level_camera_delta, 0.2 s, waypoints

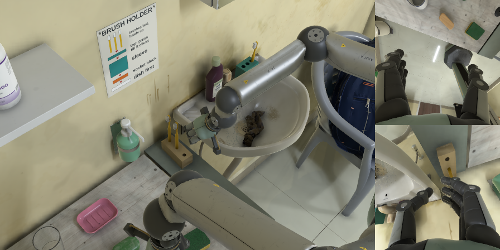R 49 1104 935, -30 85 43, -89 -8 -45, 16, tips 0 -18 145, 23 16 146, 0 16 147, -23 15 146. L -31 921 381, 0 100 0, 53 0 85, 126, tips 0 76 145, 23 -74 147, 0 -74 147, -23 -74 147. Base. Camera 1259, 1 75 66, 100 -1 0

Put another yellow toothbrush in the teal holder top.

R467509474500499500499t500500500i500500500m500500500r500499500 L500500500 B500500500
